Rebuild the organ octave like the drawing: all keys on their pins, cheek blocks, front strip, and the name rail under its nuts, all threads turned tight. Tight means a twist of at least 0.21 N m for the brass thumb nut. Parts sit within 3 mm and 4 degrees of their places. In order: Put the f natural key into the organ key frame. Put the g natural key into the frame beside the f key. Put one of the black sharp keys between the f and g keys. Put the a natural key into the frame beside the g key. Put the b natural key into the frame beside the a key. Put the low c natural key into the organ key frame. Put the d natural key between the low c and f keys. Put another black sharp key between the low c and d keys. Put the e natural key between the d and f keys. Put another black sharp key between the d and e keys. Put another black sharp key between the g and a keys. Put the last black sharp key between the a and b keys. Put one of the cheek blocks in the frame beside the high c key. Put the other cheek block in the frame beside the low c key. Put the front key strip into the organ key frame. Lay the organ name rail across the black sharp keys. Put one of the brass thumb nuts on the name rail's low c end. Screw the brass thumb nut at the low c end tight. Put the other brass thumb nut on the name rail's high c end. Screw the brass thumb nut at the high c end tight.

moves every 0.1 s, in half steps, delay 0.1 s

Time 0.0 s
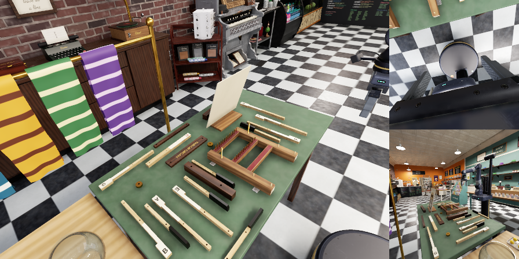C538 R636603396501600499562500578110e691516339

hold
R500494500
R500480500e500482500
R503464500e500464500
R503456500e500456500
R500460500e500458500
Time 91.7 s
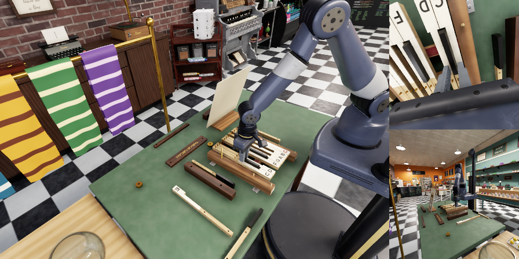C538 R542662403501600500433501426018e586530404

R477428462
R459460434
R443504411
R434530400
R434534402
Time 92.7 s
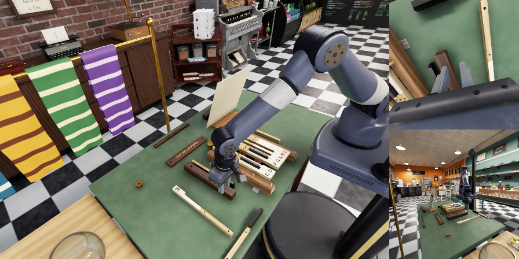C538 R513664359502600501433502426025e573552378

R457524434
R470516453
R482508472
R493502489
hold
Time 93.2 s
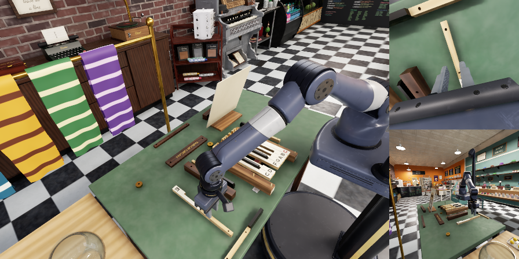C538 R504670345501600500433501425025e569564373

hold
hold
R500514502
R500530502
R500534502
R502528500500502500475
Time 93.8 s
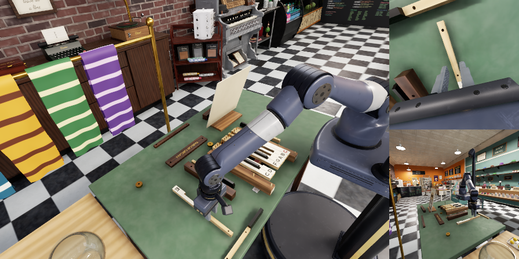C538 R504674345501600500433501425025e568567372

R502516500
hold
hold
hold
hold
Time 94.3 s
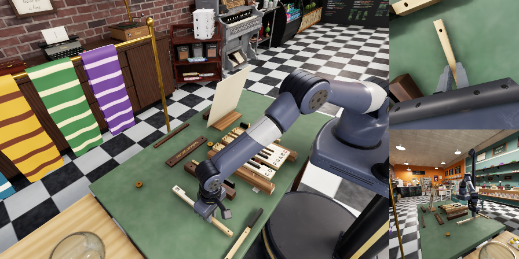C538 R504677345501600500433501426012e567569372

R502494500
R502482500
R502462502
R504430504500502500500
R507402511500510500500
R512390523500526500500
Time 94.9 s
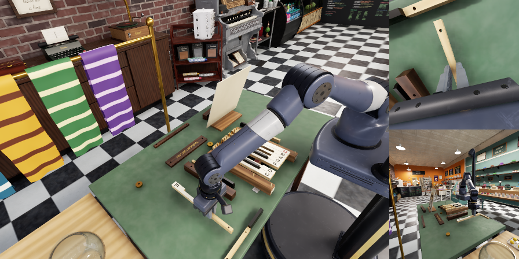C538 R504666346501600500431500427012e571559374

R519394540500546500500
R529422563500570500500
R536454577500590500500
R537480581500596498500
R537492583502598498500
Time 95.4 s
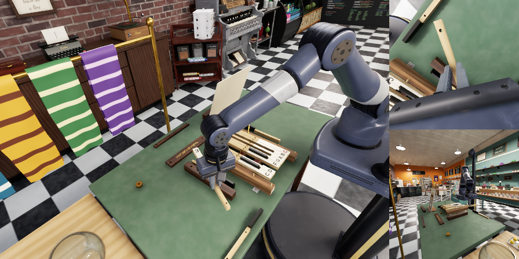C538 R511645361500600499402500480012e580540384

R539498586502600498500
R541498584500600500500
R539498584500598500500
R539498586500600500500
R539498584500600500500
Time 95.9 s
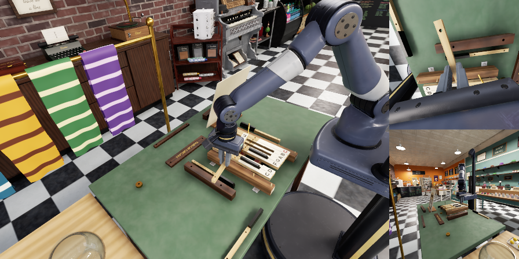C538 R521645384501600500427501569012e586530396

R539498582502598500500
R539498586502600498500
R539498584500598498500
R539498584500596500500
R536500575500590500500
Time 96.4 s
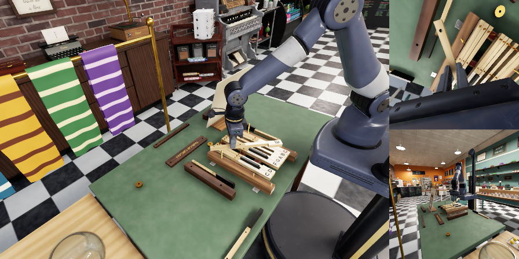C538 R531645407501600500514500599012e591525407

R531510565500578500500
R526524552502562500500
R519542536502540500500
R510554519500522500500
R505548506
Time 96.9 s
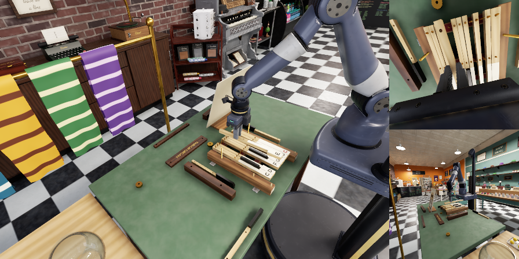C538 R538652421501600500566499575012e589527414

R502530502
R502514500500500500500
hold
hold
hold
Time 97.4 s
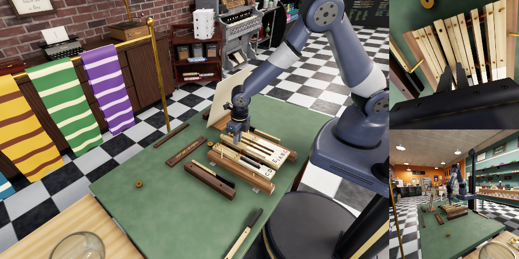C538 R538658422501600500567499574012e586530415

R502500500
R500502500
R500508502
R502512502
R502520500
R502526500
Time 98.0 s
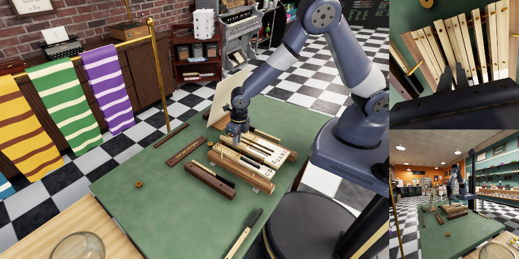C538 R538661422501600500567499574012e584532415

R502526500
R502518500
R502510500
hold
hold
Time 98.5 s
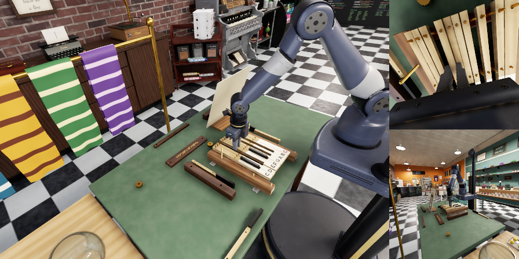C538 R538666422501600500567499574012e581535415

hold
R504498500500500500510
R504498500500500500506
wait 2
R502492500
R502478500
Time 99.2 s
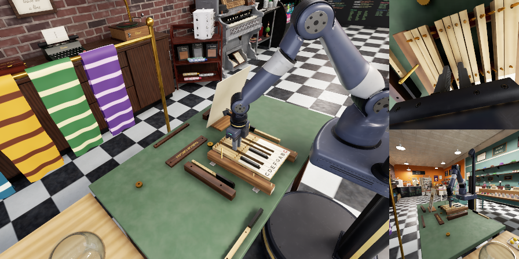C538 R538666422501600500567499574018e582534415

R495458492500500500503
R482444474
R466458449
R450500427500498500500
R441530415
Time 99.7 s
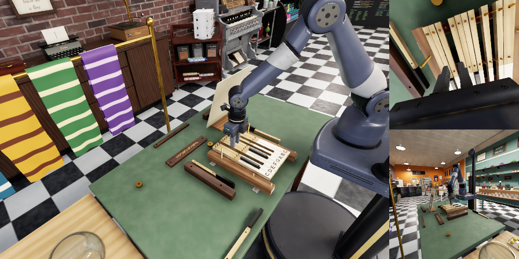C538 R532656413501600500567499574021e583532408

R443540415
R448538423498498502500
R457532438
R468524453
R480514470
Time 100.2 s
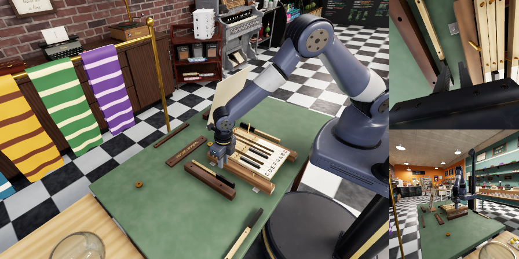C538 R518666393501600500566499575021e573545398

R491506485
R499500494
hold
hold
hold
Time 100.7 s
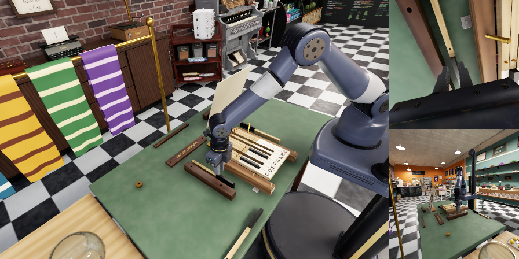C538 R515668390501600500566500575021e572546397

R502516502
R502532502
R502536500
R502528500500500500479
R502516500
hold
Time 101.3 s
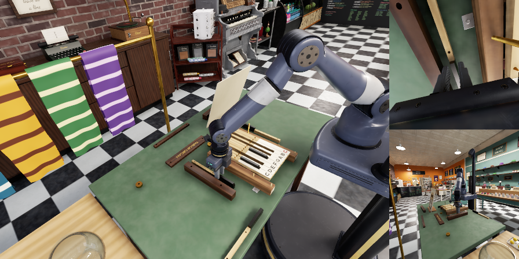C538 R516675390502600500566499575011e569551396

hold
R502498500
R502484500
R502466500
R502434502
R504410502
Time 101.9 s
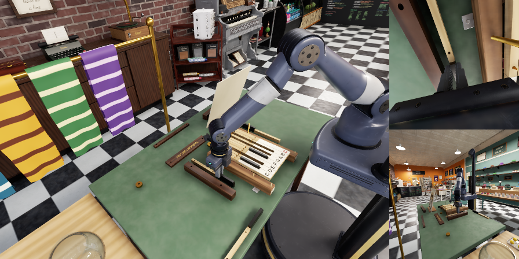C538 R516671390501600500566499575010e572546397

R513392507
R529394515
R556416531
R580440547
R594470556500502500500
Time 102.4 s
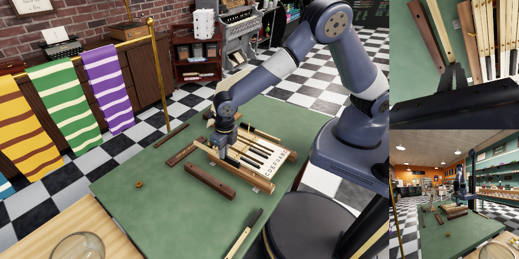C538 R524645395501600500566500575010e589527401

R596494556
R584516547502502500500
R565532538
R542546526
R523554514
